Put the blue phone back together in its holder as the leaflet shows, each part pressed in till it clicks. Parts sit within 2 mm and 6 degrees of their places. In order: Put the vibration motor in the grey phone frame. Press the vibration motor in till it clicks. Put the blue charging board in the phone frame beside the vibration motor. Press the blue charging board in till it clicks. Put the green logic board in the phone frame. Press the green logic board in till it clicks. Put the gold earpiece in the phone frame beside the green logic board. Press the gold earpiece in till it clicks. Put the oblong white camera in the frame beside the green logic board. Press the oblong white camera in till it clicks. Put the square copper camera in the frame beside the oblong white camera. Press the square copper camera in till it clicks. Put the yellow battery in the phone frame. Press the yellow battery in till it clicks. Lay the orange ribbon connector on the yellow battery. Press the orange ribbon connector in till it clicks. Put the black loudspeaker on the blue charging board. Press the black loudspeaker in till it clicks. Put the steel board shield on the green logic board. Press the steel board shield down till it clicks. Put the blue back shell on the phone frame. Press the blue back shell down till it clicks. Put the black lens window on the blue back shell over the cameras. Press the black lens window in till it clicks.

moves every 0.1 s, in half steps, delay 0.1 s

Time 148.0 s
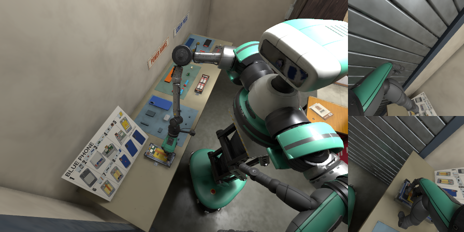C557 R491740343500600503459503409039t515509615i515581615m506544574r490540566l479539559e505628419 L524579259419540542547503588096t515512623i521394624m504394625r487393622l472396602e632617233

hold
hold
Ri500509506
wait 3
Ri500510505
Ri500511504
Ri501511504
Ri500512504
hold
Ri500511504
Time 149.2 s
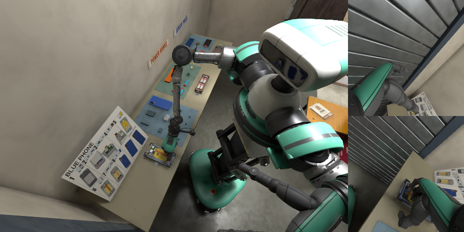C557 R491740343500600503459502409039t515509615i516583615m506544574r490540566l479539559e506628419 L524579260419540542547503588096t515512623i521394624m504394625r487393622l472396602e632617233

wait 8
Ri499509505
hold
hold
R505526512t501506492i500497495
R505512512t501511491i500496493
R502496513508502497500t501506493
R501472512503504504500t501503497i501494496
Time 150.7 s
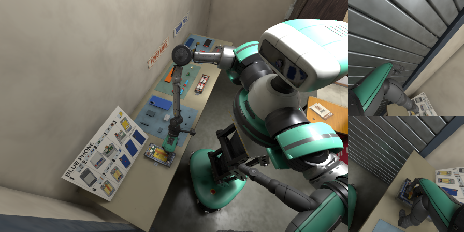C557 R492741344502600505459505409033t515515610i515582611m506544574r490540566l479539559e505627418 L523579259419540542547503588096t515512623i521394624m504394625r487393622l472396602e632617233

R503468524490514515500t501502499i501495499
R504474540480526526500t500501499i500499500e550578641
R497484562473538529500t500504499i500498499m500500499r500500498l500500499e579604655
R488488575473546529500t500501500i500498500m500500501r500501500l500500501
R487492581475552525500i500497499m499500500l501500500
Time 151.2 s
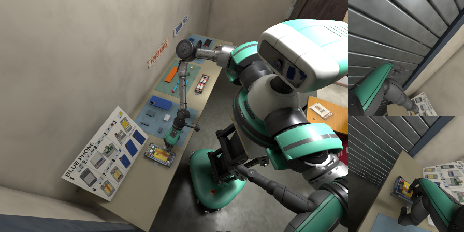C557 R491735352487599494444488418026t516519606i516576608m506544574r490540566l479539559e515638442 L523579259419540542547503588096t515512623i521394624m504394625r487393622l472396602e632617233

R488496579476554519500t500502500i500496499m500500497r500501498l501501498
R488498579479556514500t500499500i500499500m500500501r500499500l501500500
R486500583482558509500t500499500i500501500m500500501l500500501e541514533
R485502585486558502500t500499500r500500501
R485504585489558494500
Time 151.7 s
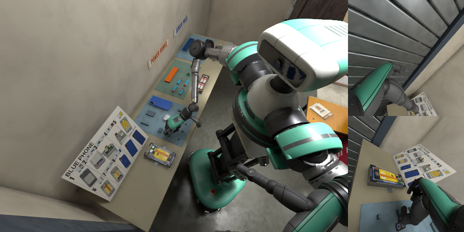C557 R487733373467593487417464458023t516520606i517573607m506543574r490540565l479539559e533649460 L523579259419541542547503588096t515512623i521394624m504394625r487393622l472396602e632617233

R483506584493560487500
R483510579496558482500
R484514578499556477500
R483516575500554475500e496488503
R483518566500548475500e490488497
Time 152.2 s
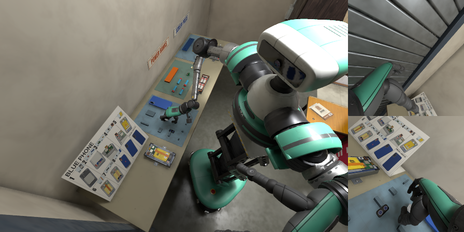C557 R483736395474597497404475509024t516520606i516574607m506544574r490541566l479539560e537648464 L523579259419541542547503588096t515512623i521394624m504394625r487393622l472396602e631617233

R486522556500540475500
R488520541500528479500
R493516526501516485500
R496510512500506491500
hold
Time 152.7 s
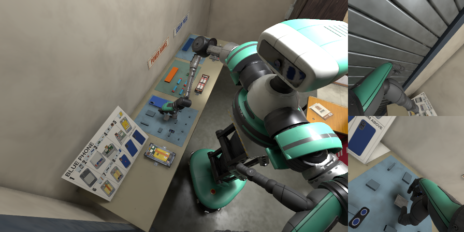C557 R481741409494600501409493540024t516520606i516574607m506544574r490541566l479539560e536647463 L523579259419541542547503588096t515512623i521394624m504394625r487393622l472396602e632617233

hold
hold
hold
R500506500
R501516498500502500500
R501522498
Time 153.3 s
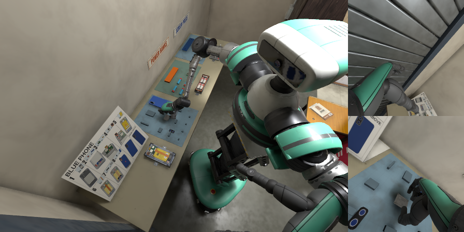C557 R481742409495600501409495540024t516520606i516574607m506544574r490541566l479539560e536647463 L523579259419541542547503588096t515512623i521394624m504394625r487393622l472396602e632617233

R500522500
R500518500
R500514500
R500508500
hold
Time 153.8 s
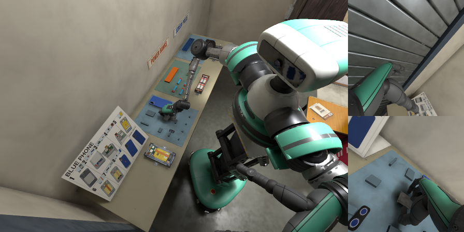C557 R481747409495600501409495541024t516520606i516574607m506544574r490541566l479539560e534650461 L523579259419541542547503588096t515512623i521394624m504394625r487393622l472396602e632617233

hold
Rt500502500i500498500
Rt501504500i501495500
hold
Rt501504500i501496500
Ri500496500
Rt500502500i500496501
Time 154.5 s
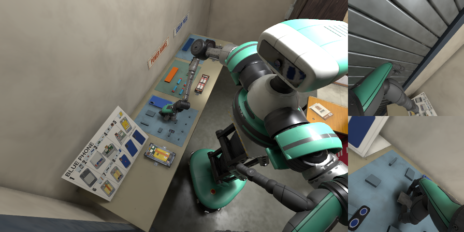C557 R481747409495600501409495541018t517524606i517569607m506544574r490541566l479539560e534650461 L523579259419541542547503588096t515512623i521394624m504394625r487393622l472396602e632617233

Rt500499500i499500500
Rt500500499i500498499m500500499l500500499
Rt500502499i501497498m500500497r500500497l500500497
Rt500502499l501500497
Rt500503499i501496499m500500497r500500497
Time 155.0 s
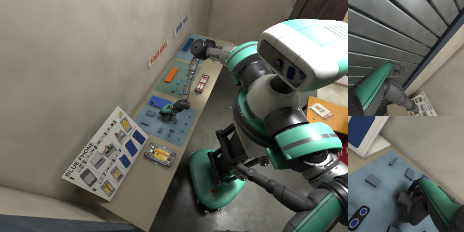C557 R481747409495600501409495541016t517524606i517567607m506544573r490541565l479539559e534650461 L523579259419541542547503588096t515512623i521394624m504394625r487393622l472396602e632617233

Rm500500497r500500497l501501498
Rm500500497l500500498
Rm500500497r500500497l500500498
Rm500500497r500500497l500500498
hold
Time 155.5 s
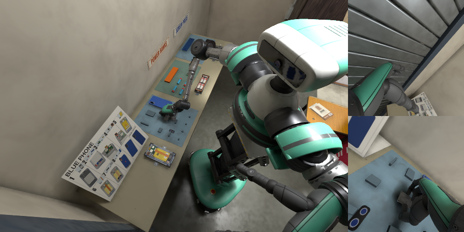C557 R481747409495600501409495541015t517526606i518568608m506544568r490540561l479540555e534650461 L523579259419541542547503588096t515512623i521394624m504394625r487393622l472396602e632617233

Rm500500497r500501498l500501498
hold
hold
R500492500m500501499r499501499l500501499
R500486500
R498480495500500504500
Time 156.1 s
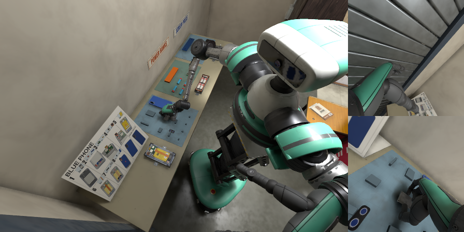C557 R481747409495600501409495541015t517526606i518568608m506544564r490541558l478541552e535650461 L523579259419541542547503588096t515512623i521394624m504394625r487393622l472396602e632617233

R497478485501500512500
R494476468499500520500
R489474451496500525500
R484476435493500530500e476522469
R480478422491498534500e469530456
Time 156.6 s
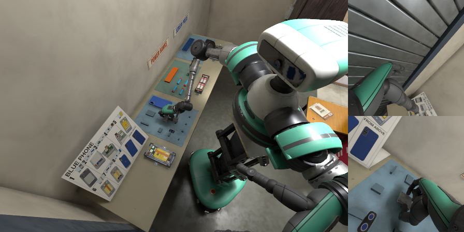C557 R479741402482598500410484541015t517526606i518568608m506545564r489542557l478541552e534651460 L523579259419541542547503588096t515512623i521394624m504394625r487393622l472396602e632617233

R475484410489498530500e466536448
R473490405488498523500e468538440
R471492401489498512500e466532435
R468494402491498500500e466524432
R465500403498498487500e462518426
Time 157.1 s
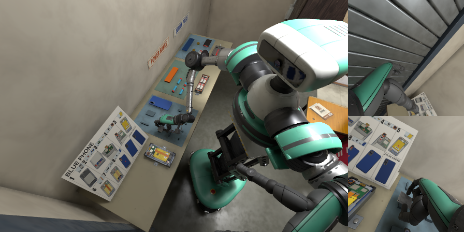C557 R471736378460591491415468542015t517526606i518568608m506545564r489542557l478541552e525659445 L523579259419541542547503588096t515512623i521394624m504394625r487393622l472396602e632617233

R464502404503498477500e461510419
R469506413509500471500e467504417
R474508430512500468500e473502418
R480510447513500471500e479500428
R486510459513500475500
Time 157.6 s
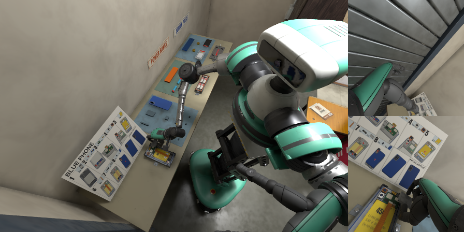C557 R463738355480598494410484541015t517526606i518568608m506545564r489542557l478541552e516662424 L523579259419541542547503588096t515512623i521394624m504394625r487393622l472396602e632617233

R492508473509500482500
R494504486506500489500
hold
R498500499
R502500501500500500500
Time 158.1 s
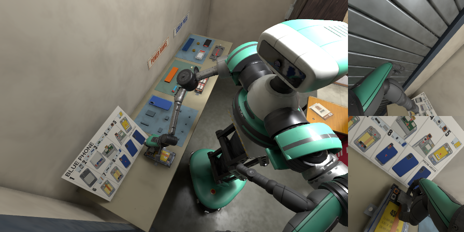C557 R462740349495600502409494541015t517526606i518568608m506545564r489542557l478541552e514663413 L523579259419541542547503588096t515512623i521394624m504394625r487393622l472396602e631617233

hold
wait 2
R500506500
R500512500498500499500
R502514501
R499510502
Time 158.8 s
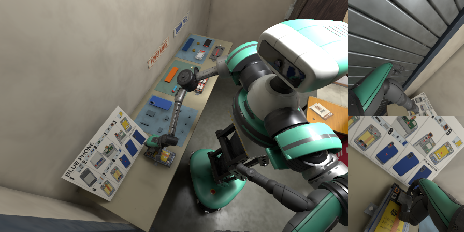C557 R462742349495600501409495541015t517526606i518568608m506545564r489542557l478541552e514663413 L523579259419541542547503588096t515512623i521394624m504394625r487393622l472396602e631617233

hold
hold
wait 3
Rt500501500i500498499
Rt499500500i500499500
Rt500499500i500501500
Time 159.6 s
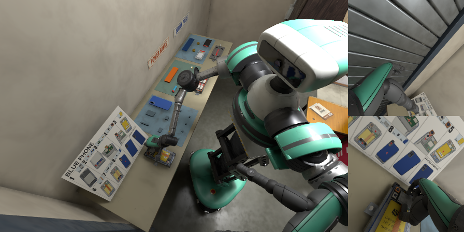C557 R462743349495600501409495541015t517526606i518568608m506545564r489542557l478541552e514664413 L523579259419541542547503588096t515512623i521394624m504394625r487393622l472396602e631617233

Rt500498500i500502500
Rt500497500i500503500
Rt500496500i500504500
Rt498491501i499509500m500499504r500499502l500499502
Rt496483508i498513507m500499507r500499504l501497503
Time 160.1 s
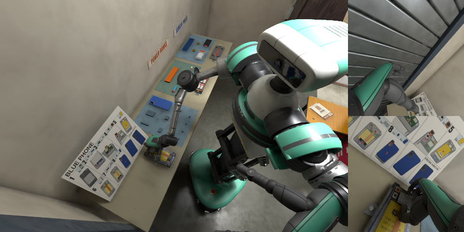C557 R462743349495600501409495541019t517523606i518570608m506545564r489542557l478541552e514664413 L523579259419541542547503588096t515512623i521394624m504394625r487393622l472396602e631617233

Rt496482510i498512509m500499507l501498504
Rt498481510m500500506l501498503
Rt497482507r500500502l500500502
R508516502t500482504m500500503r500500502l500500502
hold
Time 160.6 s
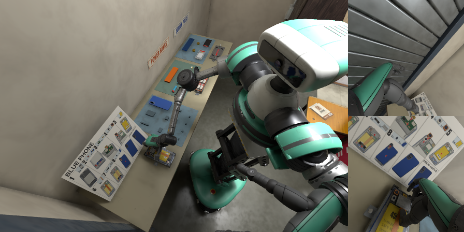C557 R461740349495600500409495541036t513513615i515585617m506543573r490541562l479539556e514663413 L523579259419541542547503588096t515512623i521394624m504394625r487393622l472396602e632617233

Rr500500502l501500502
R508518502t502486501r500500502
R508512502r500500502l501500502
R508502502t502490500r500500502
R506492501
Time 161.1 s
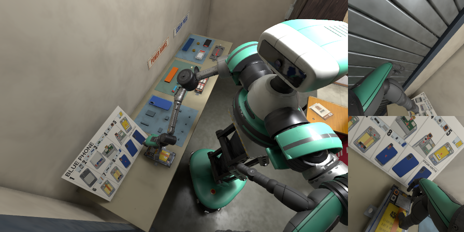C557 R461740349496600500409496541043t514506616i515585617m506543574r490541565l479539559e514663414 L523579259419541542547503588096t515512623i521394624m504394625r487393622l472396602e632617233

R508488497t501497499
R514486494500500500500t500507500
R520492492498500495500t500510500
R521496491497500489500
R518500491494500486500
